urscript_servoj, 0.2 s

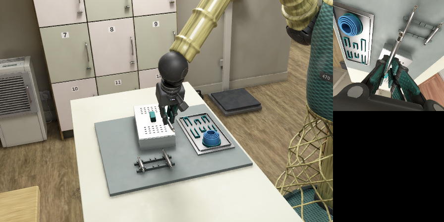R joints 138 -11 5 91 -20 -58 -52, 782 -170 150, -11 -39 -92, 96 -26 0, 11. Torso joints 625. Base. Camera 1325 762 763, -44 -76 -48, -85 52 -4
servoj([2.4106, -0.1843, 0.0801, 1.5937, -0.3426, -1.0122, -0.9132])
rq_move(231)
set_torso([0.625])
set_base([0.000, 0.000, 0.0000])

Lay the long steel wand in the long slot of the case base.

servoj([2.4657, -0.1735, 0.0700, 1.7321, -0.3555, -0.9356, -0.9020])
rq_move(237)
set_base([0.000, 0.000, 0.0001])
